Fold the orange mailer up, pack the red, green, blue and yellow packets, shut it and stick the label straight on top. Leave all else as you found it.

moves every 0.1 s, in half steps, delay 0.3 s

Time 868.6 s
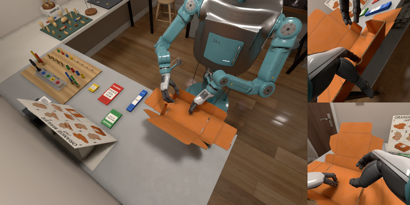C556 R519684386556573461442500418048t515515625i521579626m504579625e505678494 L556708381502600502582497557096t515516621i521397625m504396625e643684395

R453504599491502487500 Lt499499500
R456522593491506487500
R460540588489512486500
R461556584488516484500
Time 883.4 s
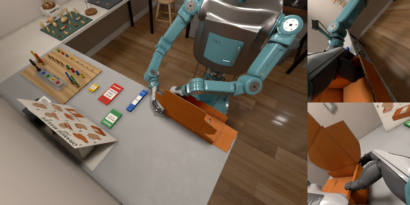C556 R510695376581522445441519421075t521501624i521591626m504591626e508680491 L523708395493600494585503448004t516468624i524451624m503448625e615668388

R503516503504500501500
R501512502509500498500t473508496 Li495514493m502510494
R502508501512502493500t473508496
R500502500516504488500e482486503
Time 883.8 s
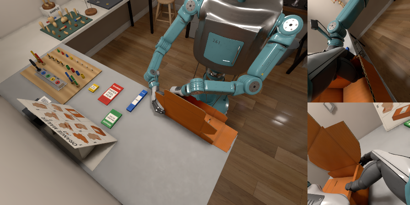C556 R510695376581522445441521422075t518501624i521591626m504591626e507680491 L523708395493600494585503448004t516469624i524451624m503448625e615668388

R500498500518504487500 Lm500509495
R499494498518504487500
R501494498516504488500t487507497 L501496498
R500494500511504491500t492505498
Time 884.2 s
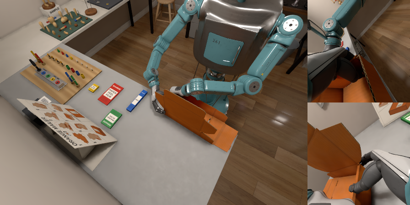C556 R510693376581521446442535427073t504503623i521591626m504591626e503676491 L522708395493600495585503448004t516468624i523450624m505448624e615668388

R499498502506502495500t497504500
Rt501501501
Rt504500501m499497500
Rt506499501
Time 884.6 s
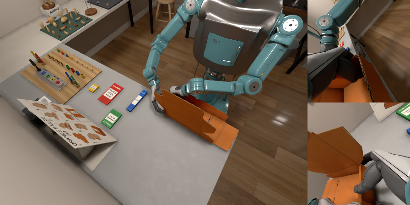C556 R510692375581520445443546432070t496507622i521591626m504594625e502675490 L522707395493600495585503448004t516468624i523450624m505448625e615668387

Rt508499501m499496499
R502500501500498500500t513496502 L500500500
R502500501500496500500t512496501m499495499 L500500500500498500500
R502500501500496500500t509497501 L499500502500496500500
